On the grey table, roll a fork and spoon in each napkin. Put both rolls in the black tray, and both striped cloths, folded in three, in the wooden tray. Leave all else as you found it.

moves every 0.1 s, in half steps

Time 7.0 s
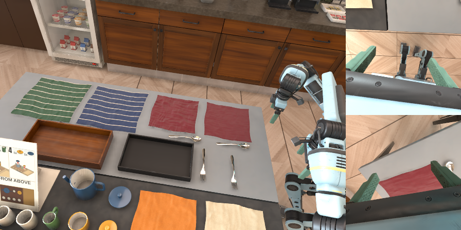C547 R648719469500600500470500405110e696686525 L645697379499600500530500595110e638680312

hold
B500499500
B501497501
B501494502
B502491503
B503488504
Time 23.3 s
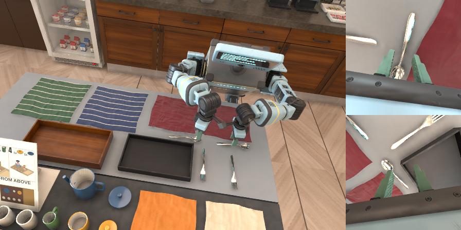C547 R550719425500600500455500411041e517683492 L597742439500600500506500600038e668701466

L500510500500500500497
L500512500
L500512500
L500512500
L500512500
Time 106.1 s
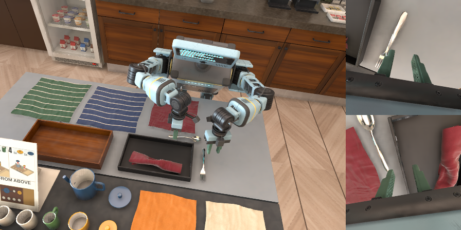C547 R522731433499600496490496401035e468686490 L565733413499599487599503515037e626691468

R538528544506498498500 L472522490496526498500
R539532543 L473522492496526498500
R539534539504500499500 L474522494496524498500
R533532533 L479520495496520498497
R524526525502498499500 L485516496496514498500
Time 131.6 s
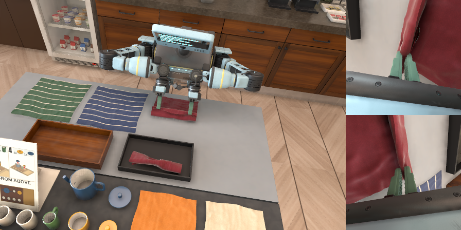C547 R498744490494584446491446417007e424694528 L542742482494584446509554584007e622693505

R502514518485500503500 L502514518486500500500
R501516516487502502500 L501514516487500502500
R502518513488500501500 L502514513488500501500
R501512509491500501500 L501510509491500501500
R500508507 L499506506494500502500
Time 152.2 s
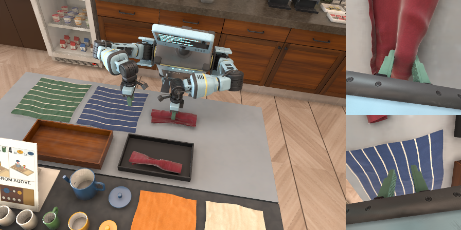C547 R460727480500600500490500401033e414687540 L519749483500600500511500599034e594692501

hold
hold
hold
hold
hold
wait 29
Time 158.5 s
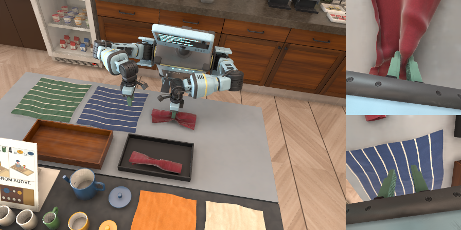C547 R460727480500600500490500401033e414687540 L519749483500600500511500599013e594692501

L500496500
L500490500
L502480499
L501474497
L501470497
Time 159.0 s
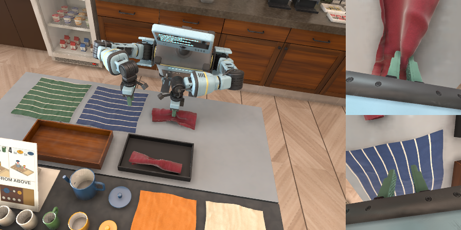C547 R460727480500600500490500401033e414687540 L519745483500600500511500599013e594690501

L501470497500502500500
L503470493
L505472494e499484506
L507474493e502484506
L510476490e505490504
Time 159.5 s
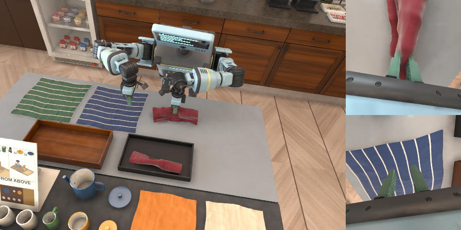C547 R460727480500600500490500401033e414687540 L521737481500600500512500599013e595687503

L515476490e511490505
L519476489500502500500
L523478487
L524480486
L526482485
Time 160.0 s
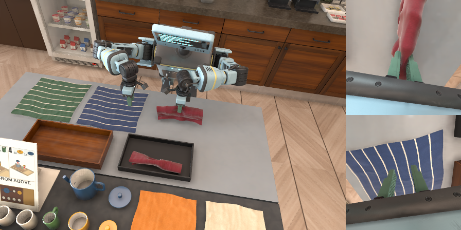C547 R460727480500600500490500401033e414687540 L527731478500600500513500599013e598685503

L524486486
L518490490
L513494494
hold
hold
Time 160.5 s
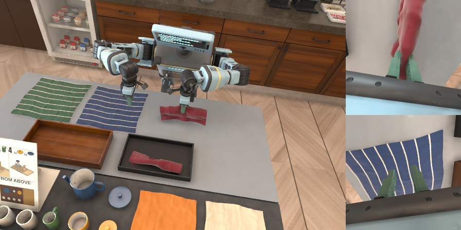C547 R460727480500600500490500401033e414687540 L530729476500600500513500599013e602685504

hold
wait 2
L500500500500502500500
hold
hold
B501499500
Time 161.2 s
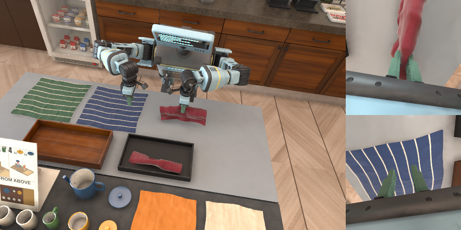C547 R460727480500600500490500401033e414687540 L530729476500600500514500599013e601685504

B502497500
B503496500
B503495500
B503494500
L500498500 B504493501
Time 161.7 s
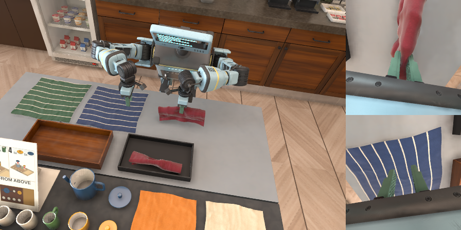C547 R458727479500600500490500401033e411687539 L528729475500600500514500599013e599685503

B504492501
B505492500
B505491500
B505491500
B505491500
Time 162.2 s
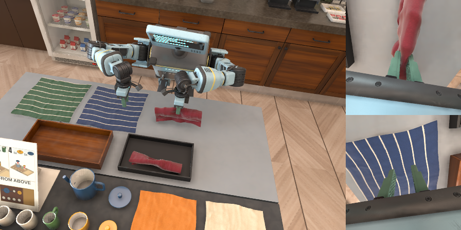C547 R453727476500600500490500401033e406687537 L523729472500600500513500599013e594685501

B505492500
B504492501
L500500500 B504493501
B504494500
B503495500
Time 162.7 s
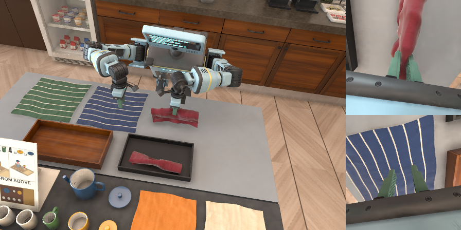C547 R448727474500600500490500401033e402687534 L519729471500600500513500599013e590685499

B502496500
B502497500
B501498500
hold
B501499500
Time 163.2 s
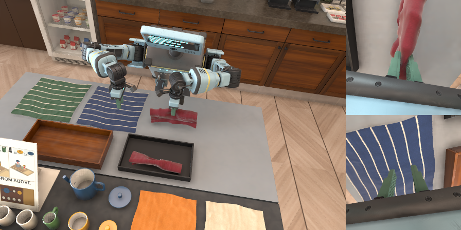C547 R447727474500600500490500401033e401687534 L517729470500600500513500599013e588685498

B501498500
B502496500
B503495500
B504494500
B504493501
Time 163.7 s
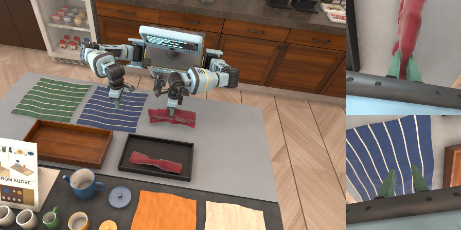C547 R445727473500600500490500401033e398687533 L515729469500600500513500599013e586685497

B504493501
B504492500
B505491500
B505491500
B505491500
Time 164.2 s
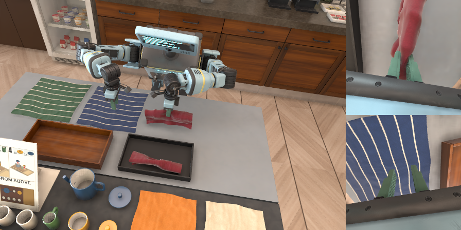C547 R440727471500600500490500400033e394687531 L510729467500600500513500599013e581685495

B505492501
B505492501
B504493500
B504494500
B503494500
